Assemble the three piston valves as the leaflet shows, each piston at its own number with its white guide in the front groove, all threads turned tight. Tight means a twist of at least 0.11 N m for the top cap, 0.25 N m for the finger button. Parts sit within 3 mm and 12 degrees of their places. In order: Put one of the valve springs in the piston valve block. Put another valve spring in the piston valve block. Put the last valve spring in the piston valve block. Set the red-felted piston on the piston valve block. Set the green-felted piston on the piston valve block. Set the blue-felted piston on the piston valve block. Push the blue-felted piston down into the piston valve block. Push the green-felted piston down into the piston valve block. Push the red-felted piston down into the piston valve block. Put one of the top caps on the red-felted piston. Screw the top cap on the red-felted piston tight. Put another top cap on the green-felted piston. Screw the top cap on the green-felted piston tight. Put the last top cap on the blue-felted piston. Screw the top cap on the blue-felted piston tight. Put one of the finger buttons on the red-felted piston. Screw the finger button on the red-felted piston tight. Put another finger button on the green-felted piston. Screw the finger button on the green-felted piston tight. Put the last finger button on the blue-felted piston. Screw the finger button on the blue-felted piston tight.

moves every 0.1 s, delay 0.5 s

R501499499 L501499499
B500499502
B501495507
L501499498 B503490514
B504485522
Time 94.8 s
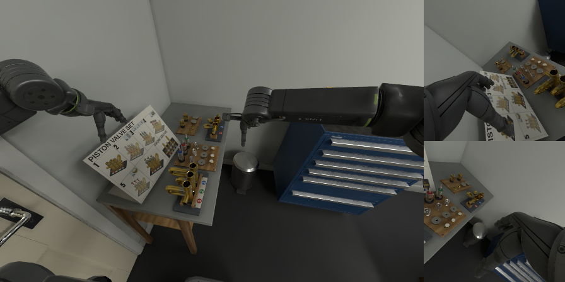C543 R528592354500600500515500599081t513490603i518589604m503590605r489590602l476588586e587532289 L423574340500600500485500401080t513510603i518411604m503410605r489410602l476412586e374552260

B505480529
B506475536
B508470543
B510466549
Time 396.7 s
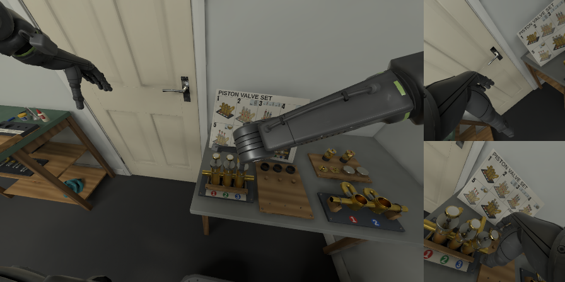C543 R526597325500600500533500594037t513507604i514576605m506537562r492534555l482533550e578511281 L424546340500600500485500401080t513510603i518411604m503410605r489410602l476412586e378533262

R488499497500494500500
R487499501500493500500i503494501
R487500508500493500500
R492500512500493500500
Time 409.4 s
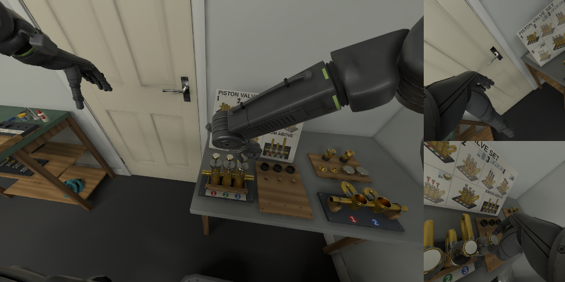C543 R526598331500600500583500556006t509529603i513558604m506538552r491536547l481536543e560510287 L424546340500600500485500401080t513510603i518411604m503410605r489410602l476412586e378533262

R502499499500505500500
R502499499500505500500
R502499499500504500500
hold
Rt515540472
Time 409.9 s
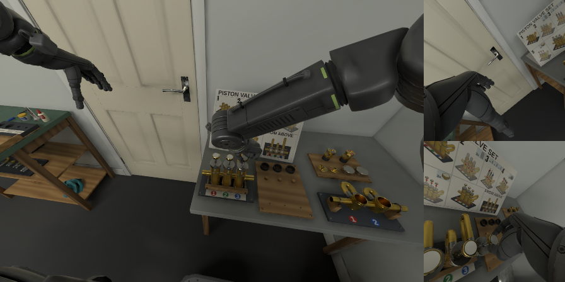C543 R526598331500600500584500554006t509529603i513558604m506538552r491536547l481536543e559510287 L424546340500600500485500401080t513510603i518411604m503410605r489410602l476412586e378533262

hold
hold
Rt509523490i504473490
Rt499500500i500499500
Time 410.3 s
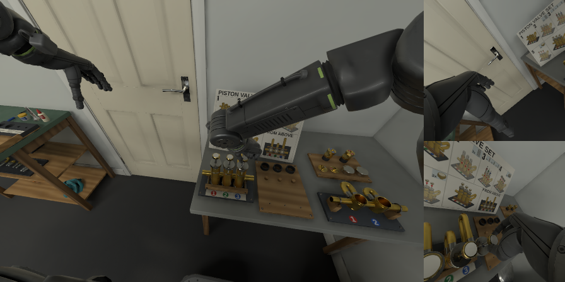C543 R526598331500600501586499551006t509529603i513558604m506538552r491536547l481536543e559511287 L424546340500600500485500401080t513510603i518411604m503410605r489410602l476412586e378533262

Rt499499500i500501500
R501500499t500500499i501503500
Rt501500499i500503500
Rt501499499i500503500
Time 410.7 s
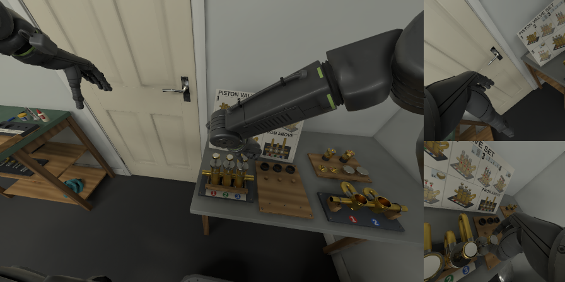C543 R526598331500600501586499551007t510528603i513558604m506538552r491536547l481536543e559511287 L424546340500600500485500401080t513510603i518411604m503410605r489410602l476412586e378533262

Rt502488501i500509501m500499504r500499503l501498502
Rt504480501i500514501m500498506l500499503
Rt503484501i500511500m500499507r500498506l501498504
Rt502492501i500504500m500500505r500500504l500499502
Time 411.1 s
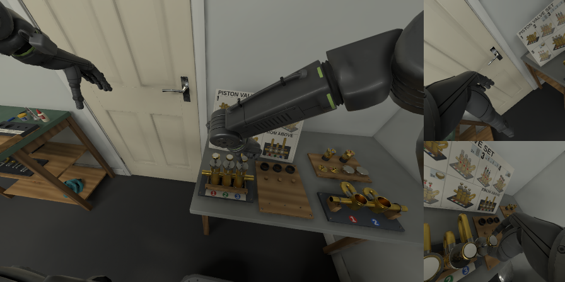C543 R526598331500600500587499550011t509525603i513560604m506538552r491536547l481536543e558511287 L424546340500600500485500401080t513510603i518411604m503410605r489410602l476412586e378533262

Ri500499500m500501504r500500503l500500501
Rt500501500i499497500r500500502l500500501
Rt500501500
Rl500500501
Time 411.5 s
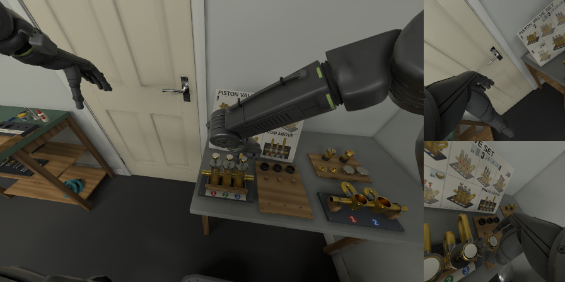C543 R526598331500600500587499550033t512509604i513573605m506536558r491535550l482534546e558511287 L424546340500600500485500401080t513510603i518411604m503410605r489410602l476412586e378533262

R501496498r500500501l500500501
R501491498r500500501l501500501
R501484498500496501500l501500501
R501477498500489500500l501500501
R504471494500483500500l500500501
R509467488500479500500e526478476
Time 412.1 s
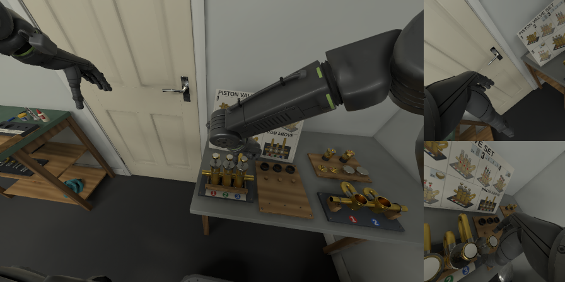C543 R526598331500600500587499550033t512508604i512571605m506537562r491534554l481533548e558511287 L424546340500600500485500401080t513510603i518411604m503410605r489410602l476412586e378533262

R514466480500478500500e533476469
R518466474500478500500e535474462
R521468470500478500500e540478459
R524470468500478500500e545484457
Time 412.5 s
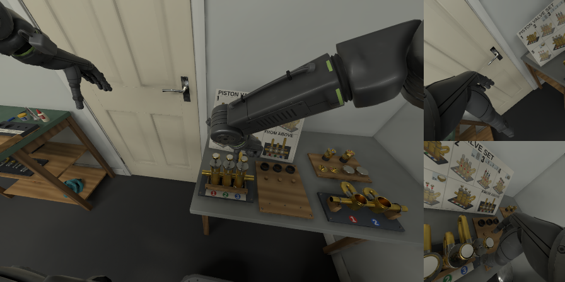C543 R526593331500600500583500556033t512508605i512571605m506537562r491534555l482533549e562507283 L424546340500600500485500401080t513510603i518411604m503410605r489410602l476412586e378533262

R525474466499478500500e549492456
R525477465499478500500
R524481467499478500500
R522485469499478500500
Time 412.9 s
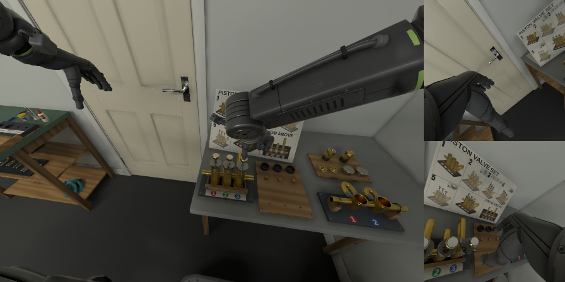C543 R530582324500600501566499575033t512508605i512571605m506537562r491534555l482533550e574499272 L424546340500600500485500401080t513510603i518411604m503410605r489410602l476412586e378533262

R520490473500478500500e551526470
R516495477500478500500e550534478
R513500483500482500500e540534486
R509504489
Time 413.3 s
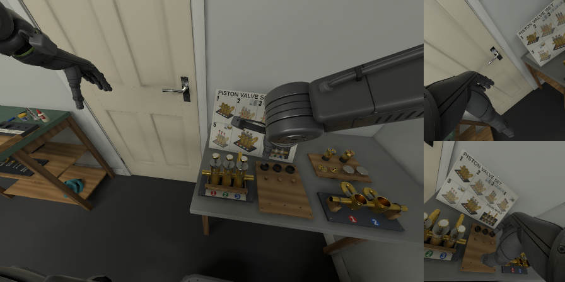C543 R538573313500600501545500590033t512508605i512570605m506537562r491534555l482533550e591497257 L423546340500600500485500401080t513510603i518411604m503410605r489410602l476412586e378533262

R505504494499495500500
R501503497
hold
hold
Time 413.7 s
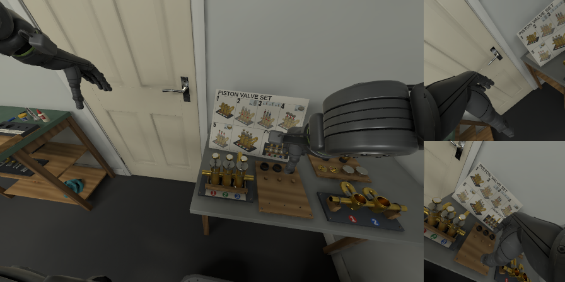C543 R544570305500600501520499598033t512508605i512570605m506537562r491534555l482533550e607507248 L423546340500600500485500401080t513510603i518411604m503410605r489410602l476412586e378533262

hold
hold
hold
hold
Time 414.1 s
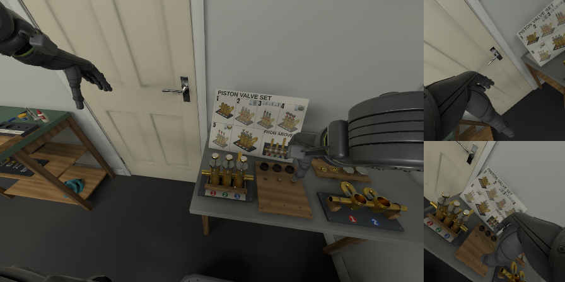C543 R546571303500600500513500599033t512508605i512570605m506537562r491534555l482533550e610510247 L423546340500600500485500401080t513510603i518411604m503410605r489410602l476412586e378533262

hold
hold
hold
hold
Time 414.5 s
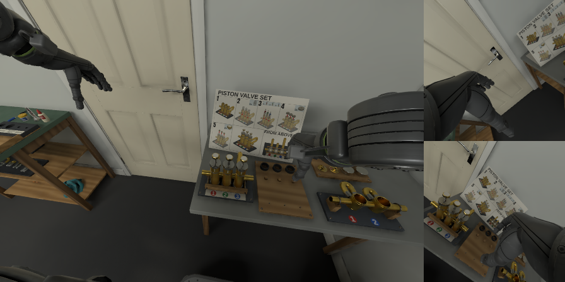C543 R546571303500600500513500599033t512508605i512570605m506537562r491534555l482533550e610510247 L423546340500600500485500401080t513510603i518411604m503410605r489410602l476412586e378533262

hold
hold
hold
hold
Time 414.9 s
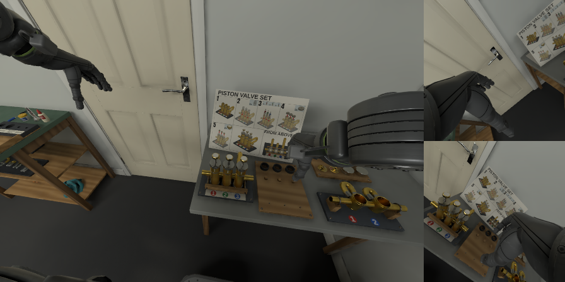C543 R546571303500600500513500599033t512508605i512570605m506537562r491534555l482533550e610510247 L423546340500600500485500401080t513510603i518411604m503410605r489410602l476412586e378533262

done
